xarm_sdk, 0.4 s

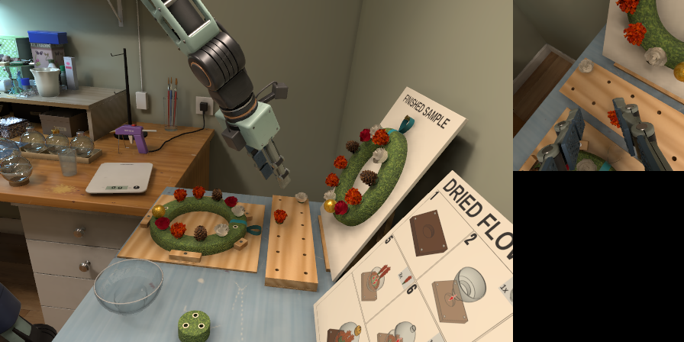R 667 22 116, 51 26 -82, 45 -89 -1, 40. Camera 415 -603 410, 30 87 -40, 95 -29 7
arm.set_servo_cartesian([666.6, 21.8, 116.3, -179.6, -34.7, 26.5])
arm.set_gripper_position(247)

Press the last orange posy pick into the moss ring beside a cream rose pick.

arm.set_servo_cartesian([685.8, 8.2, 65.0, -179.7, -34.6, 30.7])
